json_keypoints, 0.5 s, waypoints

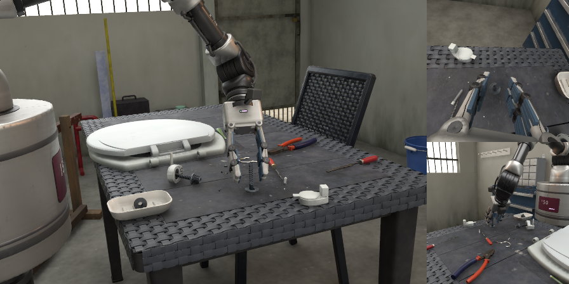R 544 -80 48, -17 -60 -78, -96 27 0, 44. Camera 175 -869 356, 33 90 -27, 93 -36 -5
{"arm": {"points": [564.3, -7.2, 141.1, 574.3, -88.4, 47.7, 513.1, -71.0, 47.7]}}

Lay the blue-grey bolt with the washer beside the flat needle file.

{"arm": {"points": [558.5, 33.7, 120.1, 578.9, -63.4, 45.5, 515.7, -55.9, 45.6]}}
